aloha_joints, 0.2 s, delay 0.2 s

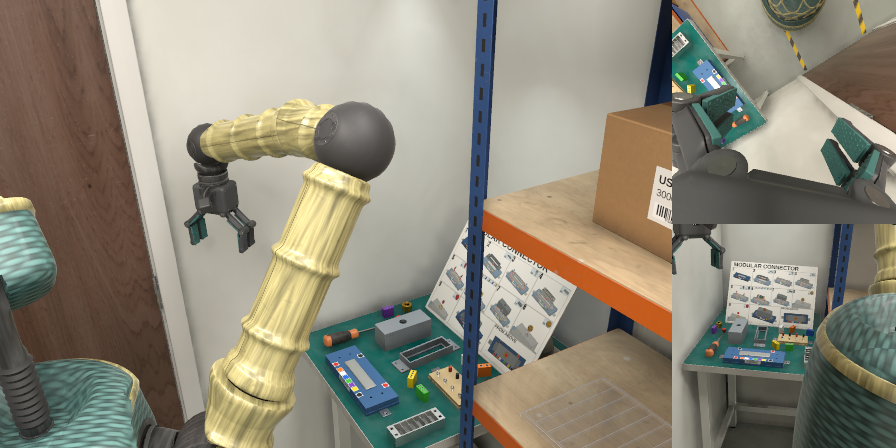R joints 166 30 28 111 -34 -74 64, 601 -209 412, 0 1 -100, 48 88 0, 112. Torso joints 561. Camera -611 -378 1009, 90 -6 -43, -10 -99 -6
[2.904, 0.528, 0.494, 1.936, -0.594, -1.290, 1.123, 1.00, 0.561]

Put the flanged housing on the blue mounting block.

[2.872, 0.504, 0.387, 1.929, -0.506, -1.245, 1.030, 1.00, 0.562]
